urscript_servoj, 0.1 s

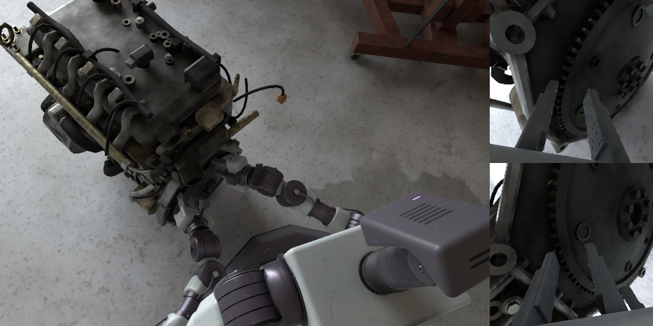R joints 9 0 -42 95 -3 -47 -61, 509 135 307, 63 53 -58, -64 -7 -76, 34. L joints -12 38 -44 115 43 -34 -23, 445 255 280, 87 6 -49, -31 -71 -63, 34. Torso joints 251. Camera 78 272 1416, 34 -20 -92, -32 -94 8
servoj([0.1613, 0.0002, -0.7365, 1.6667, -0.0549, -0.8261, -1.0561]) # right
rq_move(171) # right
servoj([-0.2156, 0.6609, -0.7639, 1.9986, 0.7541, -0.5977, -0.4056]) # left
rq_move(172) # left
set_torso([0.251])

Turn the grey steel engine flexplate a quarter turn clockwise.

servoj([0.2106, -0.0316, -0.9636, 1.6438, 0.3298, -0.8944, -1.3026]) # right
servoj([-0.2404, 0.7175, -0.7527, 1.8899, 0.6678, -0.4021, -0.1406]) # left
